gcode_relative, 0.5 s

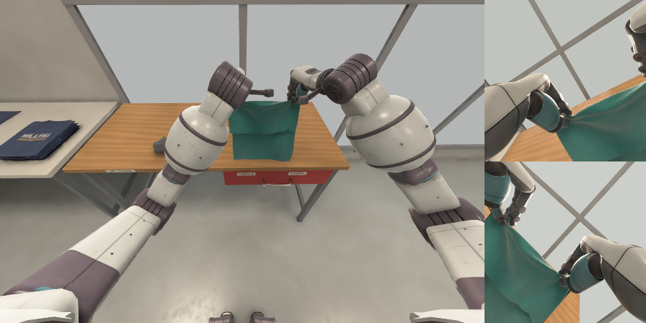R 750 -197 1195, 48 0 -88, 84 29 45, 0, tips 23 46 154, 30 66 156, 7 64 154. L 748 17 1193, 48 -1 -88, -87 -10 -48, 0, tips 15 -45 153, 29 -62 155, 4 -65 155. Base. Head 0 49. Camera 155 0 1500, 66 0 -75, 0 -100 0

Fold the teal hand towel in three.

T1 G91 G1 X65.7 Y-0.2 Z-45.1 A0.0 B3.4 C0.0 S0.0
T2 G91 G1 X64.7 Y-0.2 Z-49.5 A-0.1 B3.4 C-0.4 S0.0
